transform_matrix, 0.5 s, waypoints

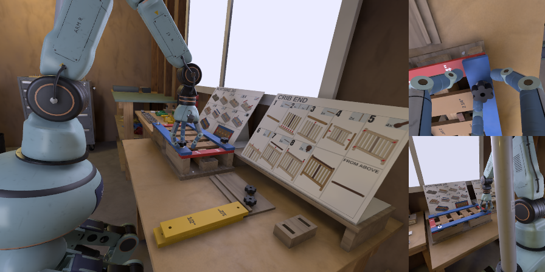R 328 -21 110, -1 0 -100, -74 67 1, 54, tips 0 -33 147, 29 17 146, -32 21 147. Base. Camera 81 -642 340, 45 85 -28, 89 -45 8
matrix: -0.673 -0.740 -0.007 0.328 -0.740 0.673 0.000 -0.021 0.005 0.005 -1.000 0.110; gripper: 0.054; thumb: 0.000 -0.033 0.147; index: 0.029 0.017 0.146; middle: -0.032 0.021 0.147
base: 0.000 0.000 0.000

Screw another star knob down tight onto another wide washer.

matrix: -0.653 -0.757 -0.005 0.322 -0.757 0.653 -0.001 -0.003 0.003 0.003 -1.000 0.109; gripper: 0.050; thumb: 0.000 -0.034 0.147; middle: -0.028 0.016 0.146
